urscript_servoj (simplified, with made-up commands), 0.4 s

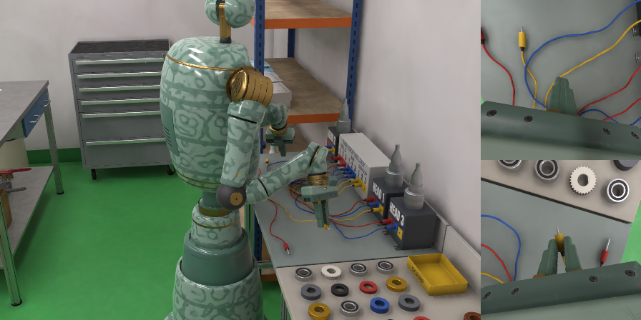R joints -17 10 5 133 46 -147 126, 239 -370 86, -1 -40 -92, -95 -28 13, 12. L joints 0 8 -24 122 34 -134 123, 355 203 84, 28 25 -93, 79 -61 8, 0. Torso joints 393. Base. Camera -472 -1634 908, 30 87 -39, 94 -33 0
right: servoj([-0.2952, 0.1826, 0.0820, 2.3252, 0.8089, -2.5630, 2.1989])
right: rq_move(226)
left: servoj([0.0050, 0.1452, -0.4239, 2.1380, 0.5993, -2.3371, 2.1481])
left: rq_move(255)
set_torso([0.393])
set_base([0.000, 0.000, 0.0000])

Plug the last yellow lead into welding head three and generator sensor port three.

right: servoj([-0.2985, 0.1819, 0.0807, 2.3282, 0.8060, -2.5612, 2.2016])
right: rq_move(254)
left: servoj([-0.0050, 0.1475, -0.4036, 2.1432, 0.6028, -2.3418, 2.1487])
left: rq_move(220)
set_base([0.000, 0.000, -0.0003])
